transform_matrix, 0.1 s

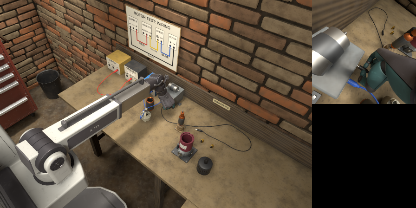R 768 -1 881, 16 32 -94, 7 -95 -31, 0, tips 18 37 104, 19 58 105, 7 33 74, -8 29 67, -17 31 59. Base. Camera -5 -612 1957, 50 46 -74, 68 -73 1
matrix: 0.985 0.072 0.156 0.768 0.019 -0.948 0.318 -0.001 0.170 -0.311 -0.935 0.881; gripper: 0.000; thumb: 0.018 0.037 0.104; index: 0.019 0.058 0.105; middle: 0.007 0.033 0.074; ring: -0.008 0.029 0.067; little: -0.017 0.031 0.059
base: 0.000 0.000 0.000

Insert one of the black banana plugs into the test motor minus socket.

matrix: 0.983 0.075 0.165 0.771 0.019 -0.949 0.316 0.000 0.180 -0.307 -0.934 0.881; thumb: 0.019 0.039 0.102; index: 0.020 0.053 0.102; ring: -0.008 0.029 0.065; little: -0.017 0.031 0.060
